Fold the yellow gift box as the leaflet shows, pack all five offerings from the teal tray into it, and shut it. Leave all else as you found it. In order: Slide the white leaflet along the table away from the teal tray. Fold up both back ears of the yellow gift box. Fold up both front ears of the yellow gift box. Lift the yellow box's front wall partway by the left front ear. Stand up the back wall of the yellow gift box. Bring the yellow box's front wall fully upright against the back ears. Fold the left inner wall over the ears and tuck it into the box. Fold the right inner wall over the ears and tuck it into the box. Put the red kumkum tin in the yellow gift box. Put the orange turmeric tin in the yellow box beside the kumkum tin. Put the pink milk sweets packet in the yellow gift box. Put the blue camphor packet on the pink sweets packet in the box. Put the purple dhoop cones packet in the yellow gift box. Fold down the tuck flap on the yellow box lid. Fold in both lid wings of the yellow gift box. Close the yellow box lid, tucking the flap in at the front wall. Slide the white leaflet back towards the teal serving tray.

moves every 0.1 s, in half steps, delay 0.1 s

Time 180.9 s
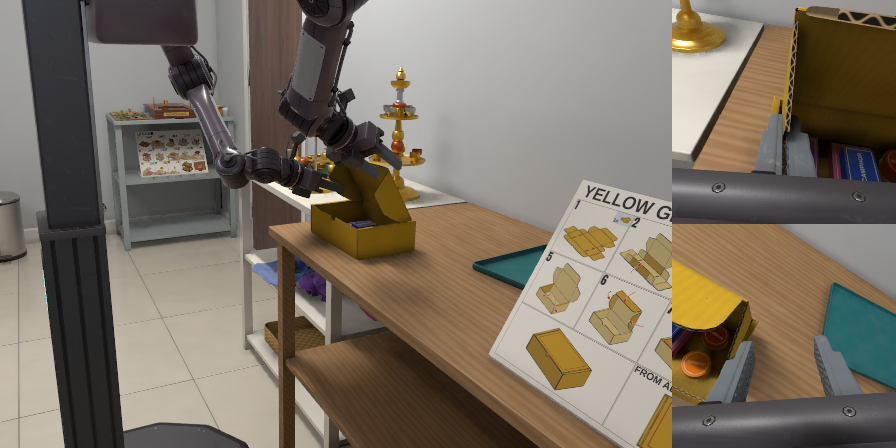C517 R528566562567557547573456448050e497483465 L504592621580535549553497416002e409526637

R501452522471478494500
R492464528470478495500
R485476535470478495500
R478488543471476494500
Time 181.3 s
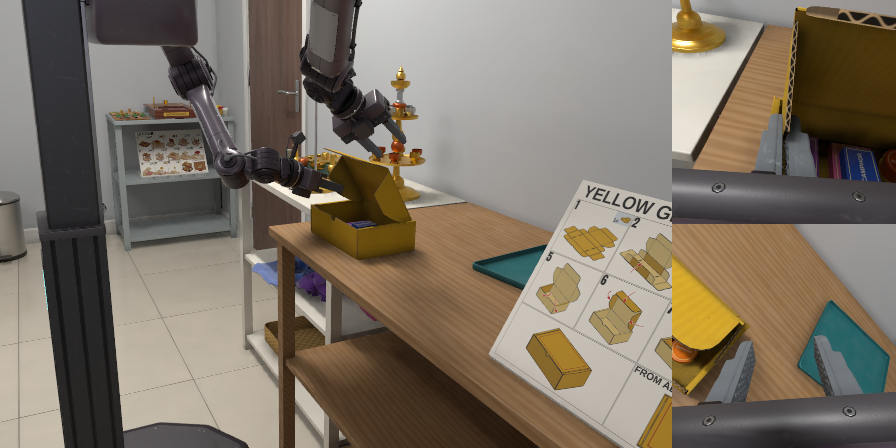C517 R529555567562564545578444472050e499476463 L504592621580535549553497416002e409526637

R472498549471476494500
R469502554470478495500
R465504556470478495500
R466504554471478494500e528520595
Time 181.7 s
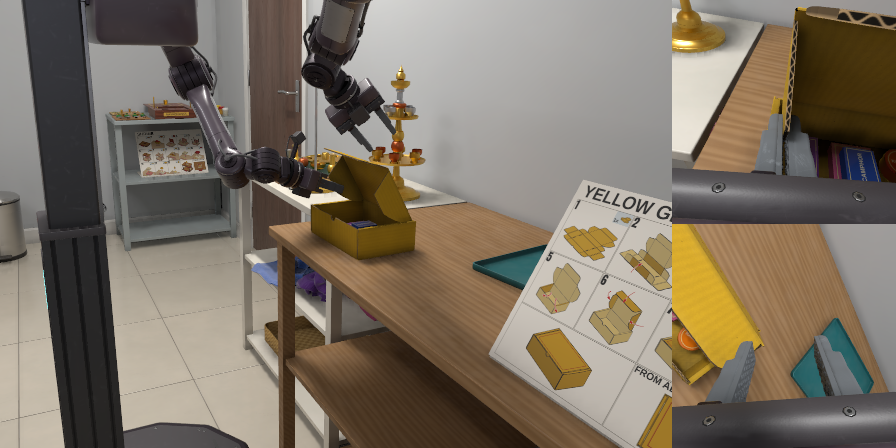C517 R524554577558571540578437499050e505478476 L504592621580535549553497416002e409526637

R465504553471478494500e521520600
R466502554471478494500e513520604
R466504552470478495500
R474502538475482494500
